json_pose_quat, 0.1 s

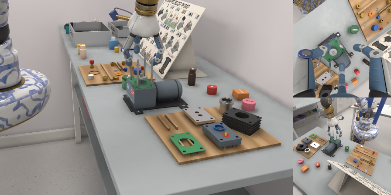R 394 -281 145, 14 29 -95, 99 2 15, 67, tips 0 -41 147, 35 20 147, -37 21 147. Base. Camera -198 -958 406, 62 67 -40, 74 -67 3
{"arm": {"position": [0.394, -0.281, 0.145], "rotation": [0.051, -0.681, -0.714, -0.153], "gripper": 0.067, "thumb": [0.000, -0.041, 0.147], "index": [0.035, 0.020, 0.147], "middle": [-0.037, 0.021, 0.147]}, "base": [0.000, 0.000, 0.000]}

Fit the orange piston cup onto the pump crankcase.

{"arm": {"position": [0.394, -0.280, 0.168], "rotation": [0.052, -0.681, -0.714, -0.154], "gripper": 0.066, "index": [0.035, 0.021, 0.147], "middle": [-0.036, 0.021, 0.147]}}
